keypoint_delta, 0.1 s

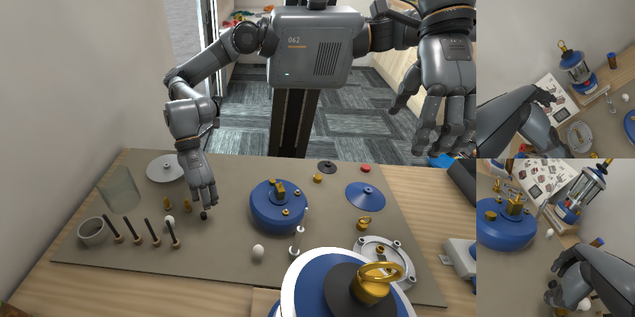R -92 490 406, 0 100 -1, 37 -1 -93, 36, tips 17 20 124, 26 73 125, 6 73 125, -13 40 67. L 284 222 328, 0 100 0, 8 0 100, 96, tips 17 13 122, 29 -106 123, 6 -107 125, -18 -107 121. Base. Camera 562, -1 66 75, 100 2 0

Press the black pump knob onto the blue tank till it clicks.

R500500500501499496498500504t500500500i500501500m500500500r500499500 L500500500 B500500500
